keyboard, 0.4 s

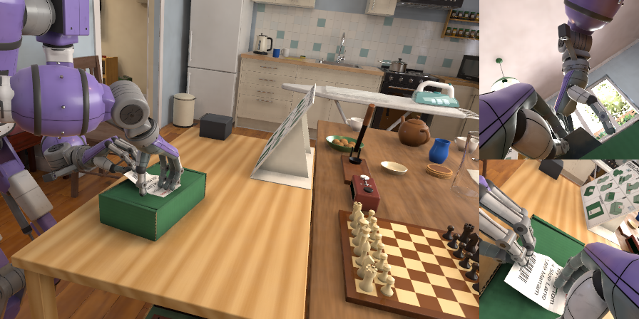R -157 361 703, -4 100 -7, 51 8 85, 45, tips 15 15 125, 21 75 125, 4 76 124, -12 78 122. L -216 348 754, 89 36 -27, -35 93 10, 0, tips 15 -42 124, 21 -53 124, 4 -54 125, -13 -49 121. Base. Camera 1230, 4 36 93, 99 -11 0

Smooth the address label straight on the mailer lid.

R> z3 index 0 1 0 middle 0 1 0 L> d2 r3 z2 thumb 0 7 2 index 0 -7 2 middle 0 -5 1 ring -1 -3 0
